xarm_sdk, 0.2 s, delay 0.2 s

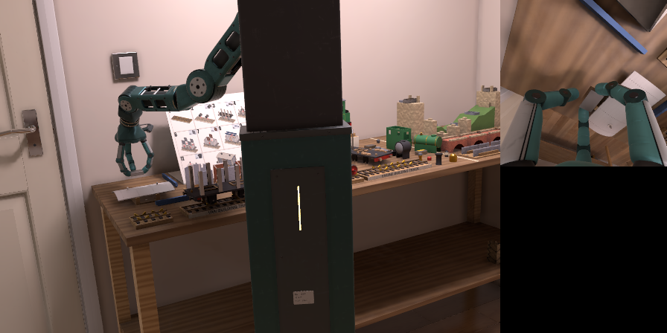R 357 481 69, 0 0 -100, -87 -49 0, 34, tips 0 -17 147, 26 15 152, -25 15 152. Base. Camera -1217 78 436, 97 2 -24, 0 -100 -7
arm.set_servo_cartesian([357.3, 480.9, 68.5, -180.0, 0.1, -60.8])
arm.set_gripper_position(195)
arm.move_thumb(0.0, -17.1, 147.2)
arm.move_index(25.5, 14.7, 151.5)
arm.move_middle(-25.3, 14.6, 151.6)
base.move(0.0, 0.0, 0.0)

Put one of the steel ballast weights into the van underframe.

arm.set_servo_cartesian([357.4, 481.1, 84.7, -180.0, 0.1, -60.8])
arm.set_gripper_position(109)
arm.move_thumb(0.0, -16.9, 147.4)
arm.move_index(9.5, 5.6, 144.6)
arm.move_middle(-9.7, 5.0, 144.4)
base.move(-0.1, 0.0, 0.0)
